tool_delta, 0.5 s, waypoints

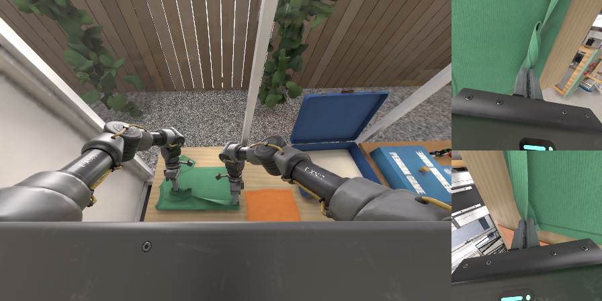R 46 803 190, 1 74 -67, -2 67 74, 4. L -265 785 256, 1 79 -61, 3 -61 -79, 4. Base. Head 0 58. Camera 839, 0 85 53, 100 0 0

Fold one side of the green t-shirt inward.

R501510503506500500496 L500478513496499499496 B500500500
